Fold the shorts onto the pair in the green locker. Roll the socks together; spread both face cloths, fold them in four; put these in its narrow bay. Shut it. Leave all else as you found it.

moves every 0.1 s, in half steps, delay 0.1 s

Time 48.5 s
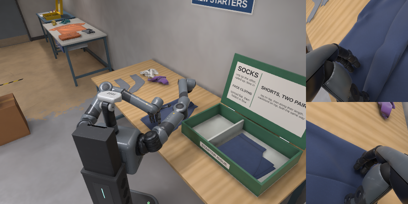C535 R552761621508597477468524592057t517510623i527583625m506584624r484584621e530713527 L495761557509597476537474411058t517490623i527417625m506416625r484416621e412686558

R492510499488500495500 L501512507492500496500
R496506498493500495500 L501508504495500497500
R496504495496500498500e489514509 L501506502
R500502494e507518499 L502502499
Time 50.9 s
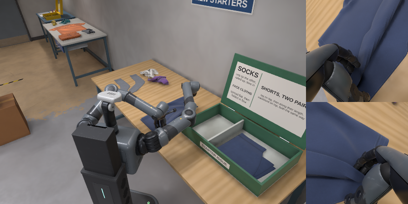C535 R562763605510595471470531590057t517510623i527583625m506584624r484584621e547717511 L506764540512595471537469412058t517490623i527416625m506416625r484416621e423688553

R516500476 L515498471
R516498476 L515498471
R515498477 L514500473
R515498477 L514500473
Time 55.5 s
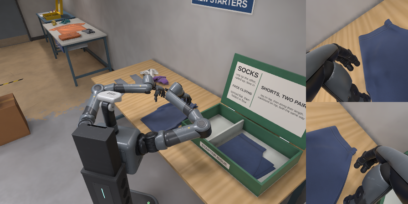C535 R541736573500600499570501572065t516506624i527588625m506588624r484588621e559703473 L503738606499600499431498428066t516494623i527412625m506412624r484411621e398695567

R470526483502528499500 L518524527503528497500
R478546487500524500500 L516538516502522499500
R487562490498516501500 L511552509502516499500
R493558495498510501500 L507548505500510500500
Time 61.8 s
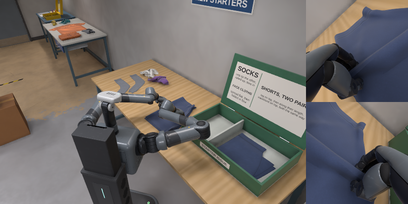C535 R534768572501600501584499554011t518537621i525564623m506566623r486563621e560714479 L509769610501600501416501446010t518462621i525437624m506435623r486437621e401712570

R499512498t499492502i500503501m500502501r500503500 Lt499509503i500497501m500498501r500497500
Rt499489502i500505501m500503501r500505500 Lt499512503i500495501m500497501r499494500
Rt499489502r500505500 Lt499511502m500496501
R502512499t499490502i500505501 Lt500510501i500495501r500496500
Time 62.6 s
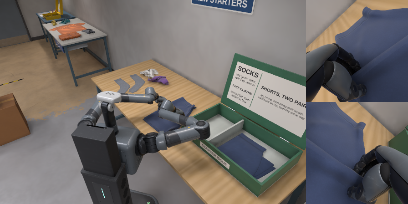C535 R533767571501600501584499554026t517525623i525567625m506568624r486568621e560714479 L508768610501600501416501446026t517475623i525433625m506432625r485431621e401712570

Rt501517496i499492498m500496499 L501512502t501484496i499508498m500504499
R503512500t502528490i499486495m500492497r500495500 Lt502475492i499514496m500507498r500505500
R503510500497502500500t503527489i499484495m500492497 Lt503475490i499515495m500508497r500503500
Rt503525488i499484494m500492497r500498500 Lt503475488i499517493m500508497r500503500
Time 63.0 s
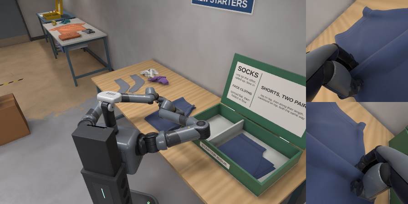C535 R534768571501600501584499554006t517539620i525561623m506563623r486562621e560714480 L509769610501600501416501446006t518460620i525439623m506437623r486438621e402712570

Rt504526487i499483494m500492498 Lt504475487i499518493m500509497
R500510500t504528485i498481492m500491497r500498500 L497510503t504473486i498519492m500509497r500502500
Rt505529485m500490497r500497500 Li498520492m500510497r500503500
Rt505529484i498480492 L497512503t504472485i498521492m500511496r500504500
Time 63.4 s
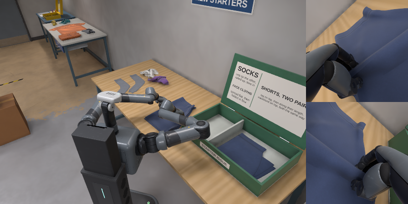C535 R533768571501600501585499553004t517541620i525561623m506562623r486560621e560714480 L509769610501600501416501446004t517458620i525439623m506437623r486439622e401712570

Ri498479492m500489496r500497500 L497512503i498522491
Rt505530484 Lt505471484m500512496r500504499
Lt505471484i498523490
Rt505531483i498478491m500489496r500498499 Lm500513495
Rm500488496r500498499 L497514503t505470484r500503499
hold
R502512499t505532482r500498500 Lt505470483i498523490r500503499
Ri498477490 Lm500513495r500504499
Rm500488495 Lt505470483
Rr500498499 L497512503
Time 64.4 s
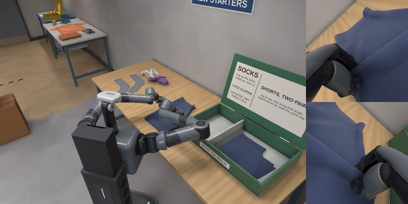C535 R533767571501600501585499553004t517540621i525560624m506561624r487557622e560714480 L509768610501600501416502446003t517458621i525440624m506438624r487443622e401712570

R500502500497498503500 L495504504i498524489m500514494
R500492500 L495494504497500503500
R500480500 L495480504t505469482
R500466500498500501500r500498500 L495466504
R502460499498500501500 L497456503498500501500
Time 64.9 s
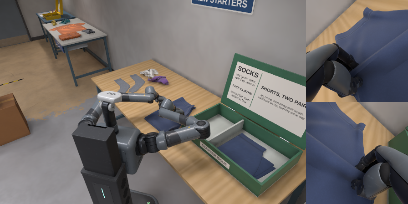C535 R533765572500600500584500554003t517541621i525560624m506561624r487557621e560712479 L508766611500600500416500446003t517458621i525440625m506439624r487443622e401710570

R502460499 L497456503
R503460500498500501500 L501460502
R503460500t505532482 L500460503
R502458499 L500458503
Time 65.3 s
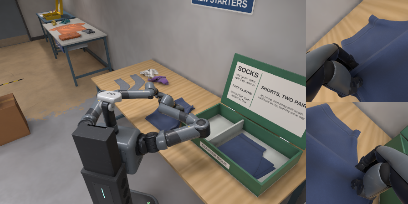C535 R533756572499600499584502554003t517541621i525560624m506561624r487556622e560710479 L508757611500600499416499447003t517458621i525440625m506439624r487443622e401707569

R502458499 L498456501
R502460499m500487495 L498458501e506476495
R502460499 L498460501
R500468500 L498468501
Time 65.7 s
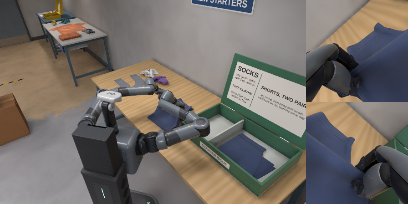C535 R534748572499600499584502554003t517541621i525560624m506561624r487556622e559707479 L508749611499600499415499447003t517458621i525440625m506439624r487443622e402703568

R500478500i498477490 L497478503
R500488500 L498486504
R500492500t505533482 L497490503
hold
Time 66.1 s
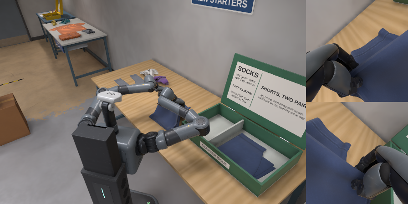C535 R534743572499600499584502554003t517541621i525560624m506561625r487556622e559707480 L508744611500600499415499447003t517458621i525440625m506439624r487443622e402702568

Rm500487494r500498499
Ri498476489m500486494
hold
R500498500
R500492500e499486498 L498492501e502490499
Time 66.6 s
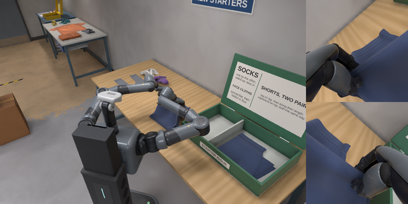C535 R534743572499600499584502554003t517541621i525560624m506561625r487555621e559706480 L508744611499600499415499447003t517458621i525440625m506439624r487443622e402701568

R499478498r500498500e500472497 L498478501e502476499
R500464497e500462497 L498462501e502464499
R500452497e500460500 L498450501e502460499
R500452497t505534481e500462500 L498450501e502460499
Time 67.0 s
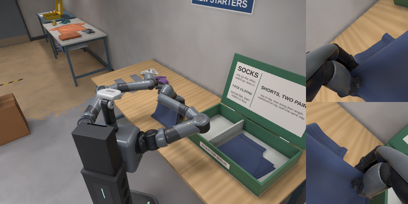C535 R534736572499600499584501554003t517541621i525560624m506561625r487555622e559699480 L508737611499600499416499447003t517458621i525440625m506439624r487443622e403695568

R500460500e500462500 L498458501e500462500
R500464500e500462500 L498464501e500462500
R500462500e502462499 L498462501e500462500
R499460498e502462499 L498458501e500462500
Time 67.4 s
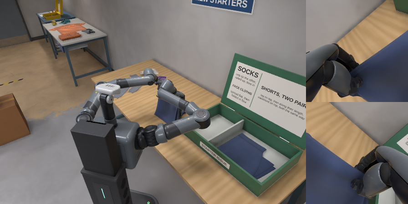C535 R534727572499600499584502554003t517541622i525560624m506561625r487555622e559691480 L508728611499600499416499447003t517458621i525440625m506439624r487444621e403687568

R499460498e502462499 L498458501e500462500
R499462498e502462499 L498462501e500462500
R500462500e502462499 L498462501e500460500
R500460500e502460499 L498460501e500460500
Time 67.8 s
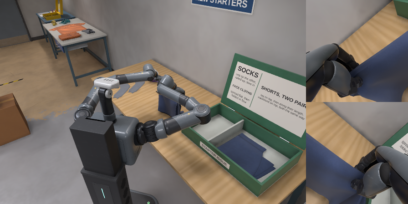C535 R534719572499600499584502554003t517541622i525560624m506561625r487555622e559683480 L508720611499600499416499447003t517458621i525440625m506439624r487444621e403678568

R499462498e502460499 L498462501e500460500
R499472498e500462497 L498470501e498464501
R500486497e500476497 Le498478501
L498496501
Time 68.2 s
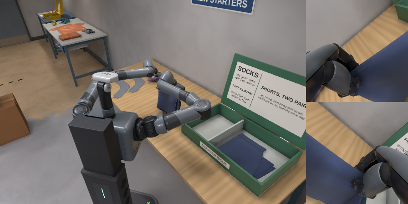C535 R534713572499600499584501554003t517541622i525560624m506561625r487555622e559676479 L508714611500600499416499446003t517458621i525440625m506439624r487444621e403671568

hold
hold
hold
hold
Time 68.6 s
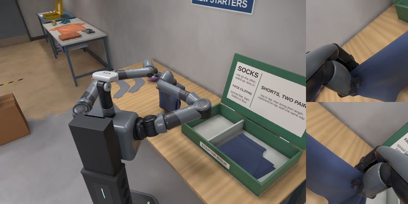C535 R534713572499600499584502554003t517541622i525560624m506561625r487555622e559676479 L508714611499600499416499447003t517458621i525440625m506439624r487444621e403671568

R500484500 L497482500501498502500
R500470500500498500500 L497466500501496502500
R497452500502496499500 L496448498502496499500
R494440502502496499500 L492436496502494499500
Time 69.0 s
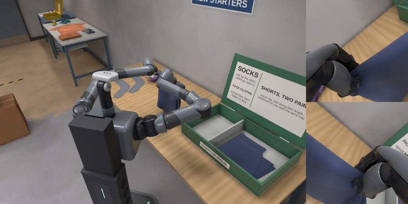C535 R534708572499600499583501555003t517541622i525560624m506561625r487555622e558674480 L508709611499600499417499445003t517458621i525440625m506439624r487444621e403669567

R491434505502496499500 L488428495502494499500
R489434509502494499500 L485430492502494499500
R489442509502488499500 L482438491502488499500
R486446512502484499500 L478444490502484499500e482464491
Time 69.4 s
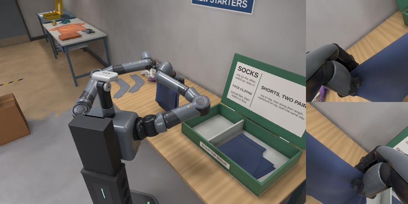C535 R532694574500600500580500560003t517541622i525560625m506561625r487555622e557672483 L505694610500600501420501439003t517458621i525440625m506439624r487444621e401663565

R483452514502480499500 L470450489502480499500
R480458514502478499500 L458456491502478499500
R479462518502476499500 L450462493500476500500
R476466521502476499500 L445466494500476500500
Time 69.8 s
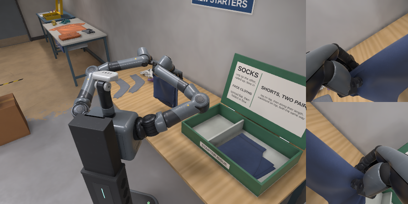C535 R528685577501600501570498572003t517541622i525560625m506561625r487555622e556670486 L497685608501600502431502428003t517458621i525440625m506439625r487444621e393657564

R474470522502476499500 L445470491502478499500
R474472522503476500500 L447474490502478499500
R476476521503478500500 L453476490502476499500e464480488
R477480519502478499500 L457478489500476500500e470478486
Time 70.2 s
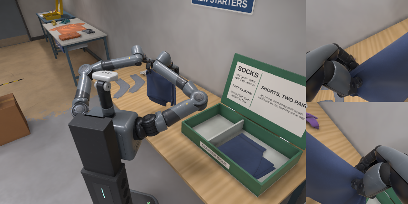C535 R522680582502600502556497583003t517542622i525560625m506561625r487554622e555669490 L486679607502600503445504417003t516458621i525440625m506439625r487444621e384653562

R477482519502476499500 L458482488500476500500i498524489e473482486
R476484521503476500500 L458482488502478499500e474484488
R474486522503476500500i498475489 L458484488503478500500
R473486523503476500500 L458486488501476502500r500503499
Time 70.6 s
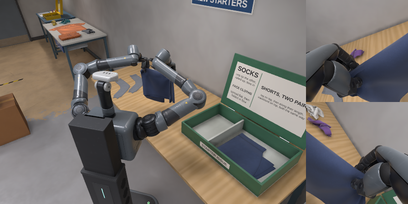C535 R517676586502600504541496591002t517542621i525560625m506561625r487554622e553669493 L477676604502600505460505409003t516458621i525440625m506439625r487444621e378649560

R473488523503476500500e493494514 L460488487500476500500i498524489
R474490522503476500500 L461490488500476500500
R473492520502478499500 L463490487503478500500
R471492522502478499500 L463490487503478500500t507468482i498524489
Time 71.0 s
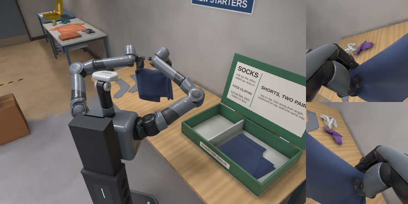C535 R512674591501600505524495597002t517542621i525560625m506561625r487554621e551668497 L468674602501600506476506403002t515458621i525441625m506438625r487443622e373647558

R470490523503476500500 L464490488501476502500m500514494
R470492523503476500500 L464492488500476500500
R470494523503476500500t505533481 L466492487500476500500i498524489
R467494523503476500500 L467492486501476502500r500504499
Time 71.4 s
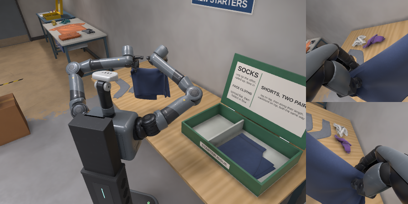C535 R505673597501600507507493600002t517542621i525560625m506561625r487554621e549669502 L461672600501600507494507400002t515458621i525441625m506438625r487443622e369645556

R467494523503478500500 L467494486501478502500
R468494521503478500500 L467496486503478500500i498524489m500515494
R475496516503482500500 L475496489501482502500
R483498511501488502500 L485498492500488500500t508467482
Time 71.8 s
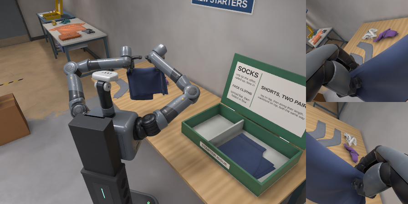C535 R499672601500600508491492599002t517542621i525560625m506561625r487554621e546670507 L454672597499600509509509401002t514459621i525442625m506439625r487444622e367644554

R491500505 L493498495500494500500i498524488m500515493
R495500504500496500500 L496498498501496502500
Lt508466481i498525488r500504499
L499498498
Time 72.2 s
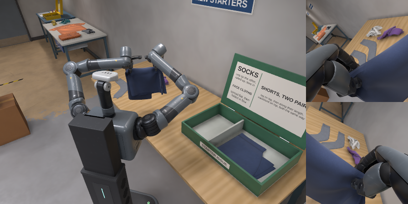C535 R497672603499600508488492599002t517542621i525560625m506561625r487554621e546670508 L453672597498600509513510401002t514458621i525442625m506439626r487444622e367644554

R499498498
hold
Lr501509496
hold
